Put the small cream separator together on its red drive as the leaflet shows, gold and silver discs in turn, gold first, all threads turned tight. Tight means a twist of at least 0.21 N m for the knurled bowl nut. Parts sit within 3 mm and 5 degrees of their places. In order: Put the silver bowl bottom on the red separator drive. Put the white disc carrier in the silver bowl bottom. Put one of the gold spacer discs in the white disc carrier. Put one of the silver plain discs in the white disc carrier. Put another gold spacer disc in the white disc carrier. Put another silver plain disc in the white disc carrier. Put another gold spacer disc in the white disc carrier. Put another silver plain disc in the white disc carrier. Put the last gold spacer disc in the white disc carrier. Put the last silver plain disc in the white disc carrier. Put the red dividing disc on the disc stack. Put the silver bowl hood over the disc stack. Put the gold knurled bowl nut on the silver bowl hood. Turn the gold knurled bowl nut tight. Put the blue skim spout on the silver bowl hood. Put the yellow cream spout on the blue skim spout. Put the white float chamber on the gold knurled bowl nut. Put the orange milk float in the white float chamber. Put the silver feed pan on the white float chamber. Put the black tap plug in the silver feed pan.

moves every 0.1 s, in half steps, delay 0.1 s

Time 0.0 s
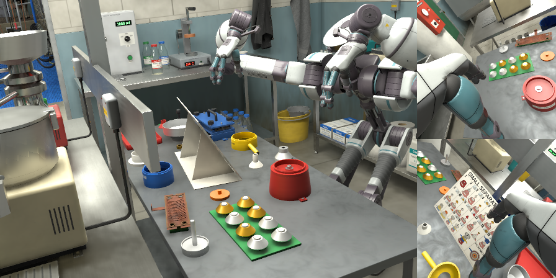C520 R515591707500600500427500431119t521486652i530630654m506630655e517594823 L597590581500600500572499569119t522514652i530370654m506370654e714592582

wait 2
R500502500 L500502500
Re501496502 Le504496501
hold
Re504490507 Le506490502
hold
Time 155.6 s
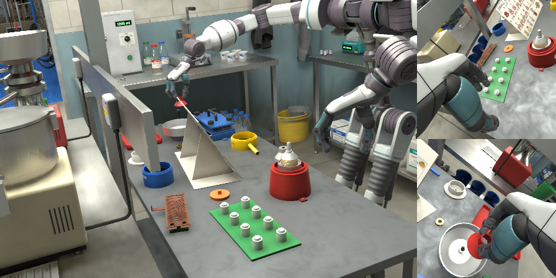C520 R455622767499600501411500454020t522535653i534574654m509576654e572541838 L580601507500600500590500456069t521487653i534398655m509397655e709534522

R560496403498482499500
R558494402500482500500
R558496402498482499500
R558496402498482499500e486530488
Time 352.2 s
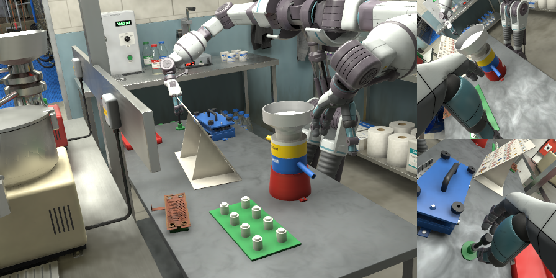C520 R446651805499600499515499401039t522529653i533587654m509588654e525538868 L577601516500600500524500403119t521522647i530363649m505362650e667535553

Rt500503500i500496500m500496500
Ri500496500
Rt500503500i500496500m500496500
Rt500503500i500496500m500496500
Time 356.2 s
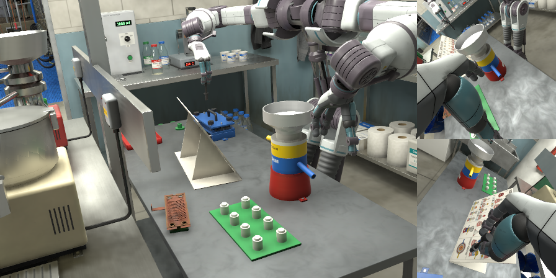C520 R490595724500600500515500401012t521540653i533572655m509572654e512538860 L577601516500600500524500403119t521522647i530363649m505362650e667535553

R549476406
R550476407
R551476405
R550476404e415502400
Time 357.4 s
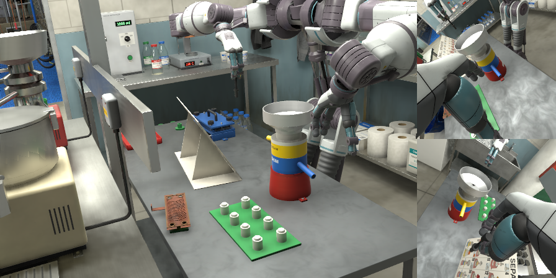C520 R521579664500600500515500401012t521540653i533572655m509572654e464539793 L577601516500600500524500403119t521522647i530363649m505362650e667535553

R550476407e481478367
R550476407
R550476407
R552476408
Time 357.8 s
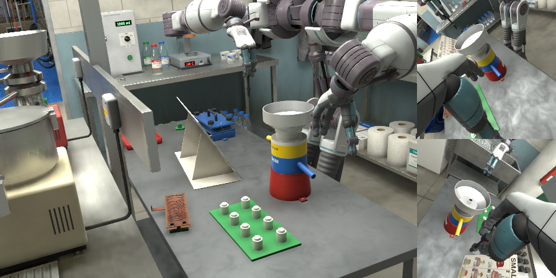C520 R532574644500600500515500401012t521540653i533572655m509572654e459534765 L577601516500600500524500403119t521522647i530363649m505362650e667535553

R550476407
R550474407e519472381
R550476407e523470385
R550476407e529474391
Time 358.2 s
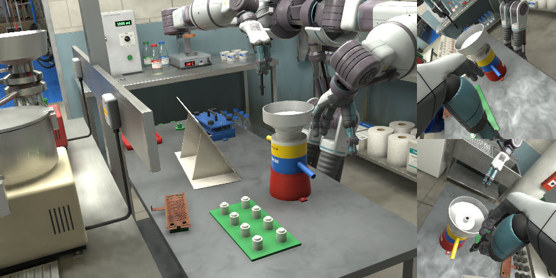C520 R543569624500600500515500401012t521540653i533572655m509572654e462530738 L577601516500600500524500403119t521522647i530363649m505362650e667535553

R550480407
R548494410
R545516417
R533542434
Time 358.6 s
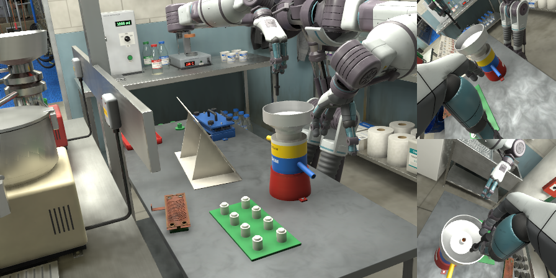C520 R553567605500600500515500401012t521540653i533572655m509572654e469526715 L577601516500600500524500403119t521522647i530363649m505362650e667535553

R524560452
R512562473e512530474
R505548487e506522489
R502526496
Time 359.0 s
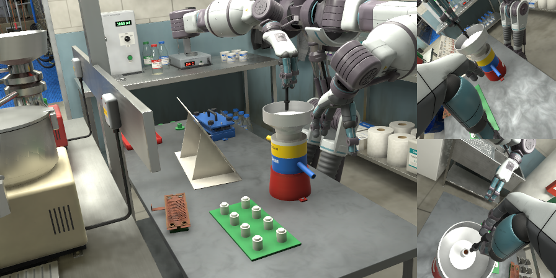C520 R558578595500600500515500401012t521540653i533572655m509572654e474531704 L577601516500600500524500403119t521522647i530363649m505362650e667535553

hold
hold
hold
R500512504498502499500
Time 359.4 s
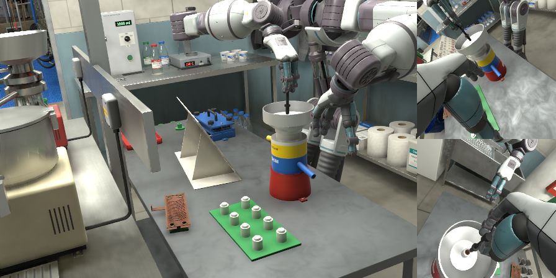C520 R558580595500600499515499401012t521540653i533572655m509572654e474533704 L577601516500600500524500403119t521522647i530363649m505362650e667535553

R501522507495500497500
R501526507
R502520505496500498500
R501518503
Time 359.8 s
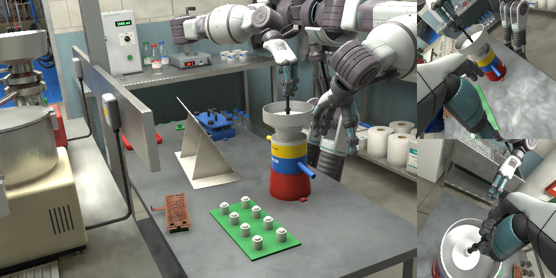C520 R558584596501600497515497401012t521540653i533572655m509572654e473537706 L577601516500600500524500403119t521522647i530363649m505362650e667535553

R500516500
R500510500
R500504500
hold
hold
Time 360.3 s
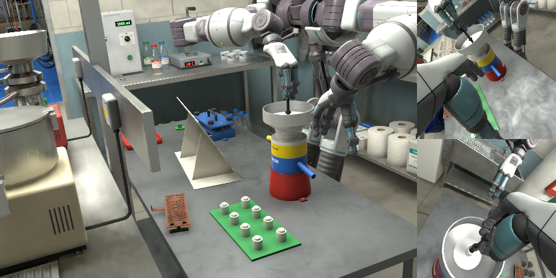C520 R559586596502600496515496401012t521540653i533572655m509572654e473539706 L577601516500600500524500403119t521522647i530363649m505362650e667535553

R500512500t502523492i498485494m500490495
R500518500t503533487i497481492m499486493
R500524500t504533486i496481492m499486493
R498530499t504534486i495480492m499485493
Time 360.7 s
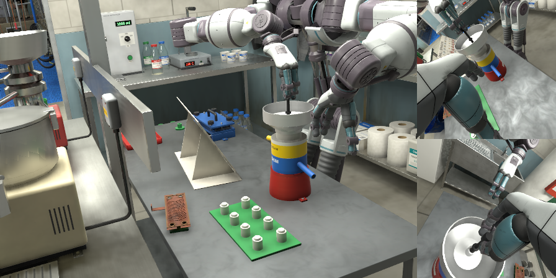C520 R559587596502600496515496401010t520542652i535571654m509572653e473540706 L577601516500600500524500403119t521522647i530363649m505362650e667535553

R498532499t505533487
R496532498
R498532499
R498534499
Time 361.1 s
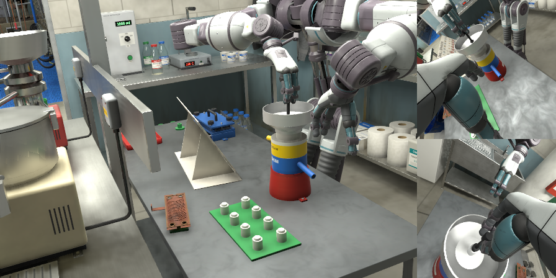C520 R559591596502600496515496401010t520542652i533572655m509572653e473542707 L577601516500600500524500403119t521522647i530363649m505362650e667535553

R498534499
R498532499t505534486i497481492e500510500
R497530501
hold
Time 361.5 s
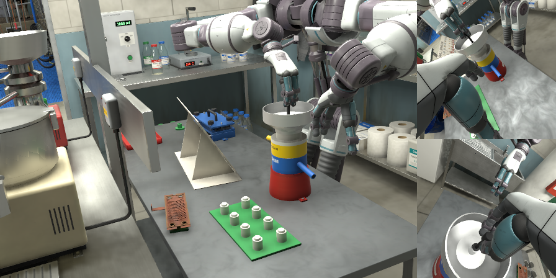C520 R559593596502600495515495401009t520542652i534571654m509572653e473543707 L577601517500600500524500403119t521522647i530363649m505362650e667535553

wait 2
R498524499t502518495i498490497m499492497
R498522499t500501500i500499500m500499500
R498518499t500499500i500501500m500501500
R498512499
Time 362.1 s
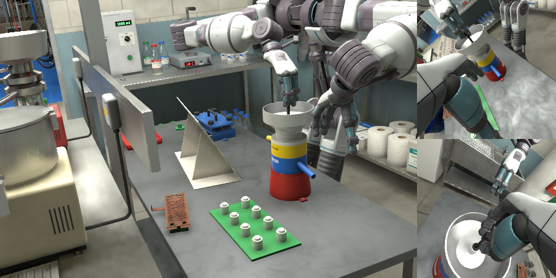C520 R559593596502600496515495401010t520541652i535572655m509572653e473543707 L577601516500600500524500403119t521522647i530363649m505362650e667535553

R500496500t500500499i499501500m500501500
R502490501t500499500i500502500m500502500
R502490501t500495500i500506500m500505500
R500490500t501491500i500512499m500510500
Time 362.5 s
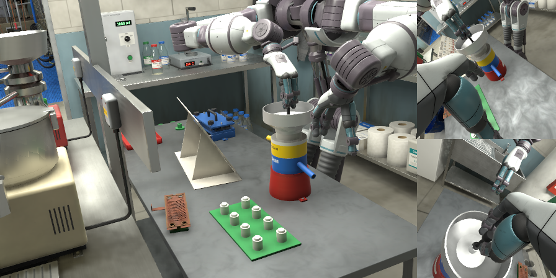C520 R559594596501600496515496401014t520539652i534574655m509574653e473544707 L577601516500600500524500403119t521522647i530363649m505362650e667536553

R500486500t501488501i499514500m500515501
R500480500i499510500m500511501
R500458500t501496501i499504500m500505501
R495442504
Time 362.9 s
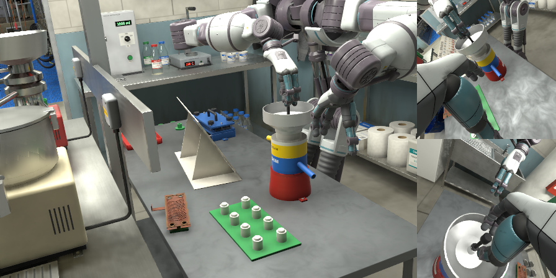C520 R559591596501600496515496401040t521528653i534588655m509588654e473542707 L577601516500600500524500403119t521522647i530363649m505362650e667535553

R475450521
R451474540502500501500e474478556
R429498555e465494581
R417514565e464506596
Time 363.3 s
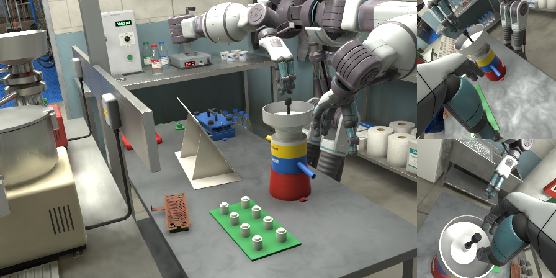C520 R554581600501600496515496401041t522527653i533588654m509588655e470536712 L577601516500600500524500403119t521522647i530363649m505362650e667535553

R416526568e465518604
R419524565e472514603
R420524564
R419524566504500500500
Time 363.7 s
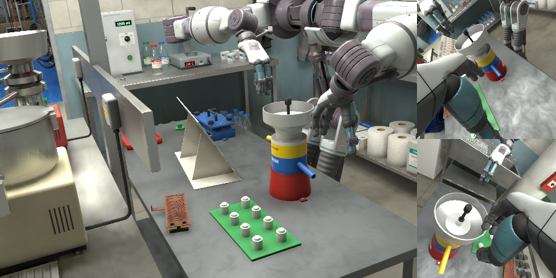C520 R537585614501600496515496401041t522527654i533588654m509588655e462538733 L576601516500600500524500403119t521522647i530363649m505362650e667536553

R418524567
R419524565
R417524565e497508603
R416524566e502502601
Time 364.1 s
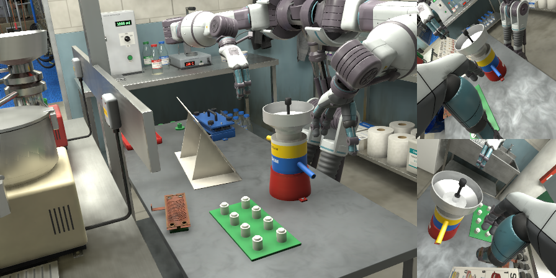C520 R520590628501600498515497401041t522527654i533588654m509588655e460542756 L577601516500600500524500403119t521522647i530363649m505362650e667535553

R417522565502500501500
R419524565
R419524565
R417524565
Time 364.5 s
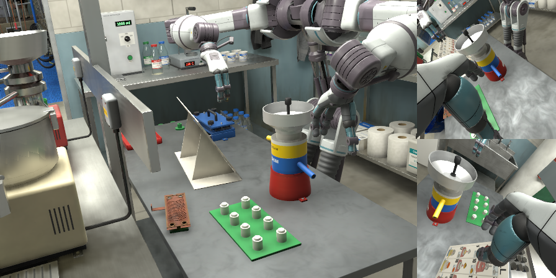C520 R502595642500600498515498401041t522527654i533588654m509588655e461543777 L577601516500600500524500403119t521522647i530363649m505362650e667535553

R421522562502500501500e516500575
R427522559e517498566
R443516547
R461512531503500499500
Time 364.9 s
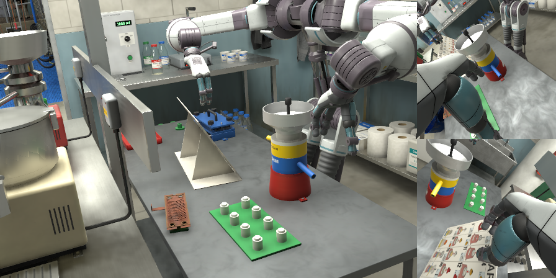C520 R486599655500600498515498401041t522527654i533588654m509588655e464544794 L577601516500600500524500403119t521522647i530363649m505362650e667535553

R481506515
hold
hold
hold
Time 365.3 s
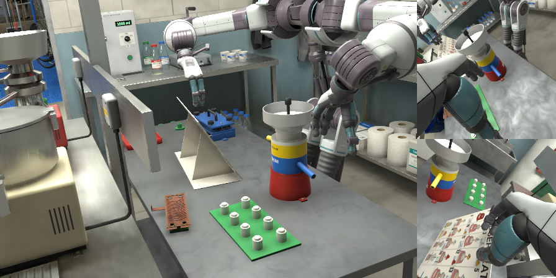C520 R480601660501600499515499401041t522527654i533588654m509588655e466545798 L577601516500600500524500403119t521522647i530363649m505362650e667535553

R500500500
hold
hold
hold
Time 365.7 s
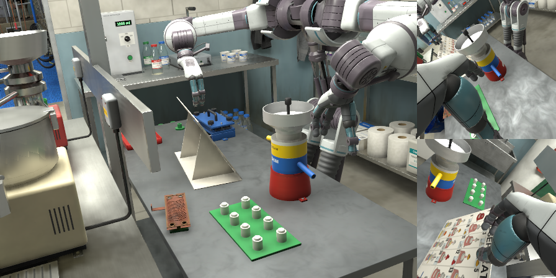C520 R480601660500600499515499401041t522527654i533588654m509588655e466545798 L577601516500600500524500403119t521522647i530363649m505362650e667535553

hold
hold
hold
hold
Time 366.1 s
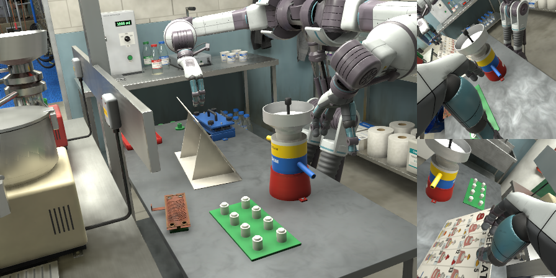C520 R480601659500600499515499401041t522527654i533588654m509588655e466545798 L577601516500600500524500403119t521522647i530363649m505362650e667535553

done
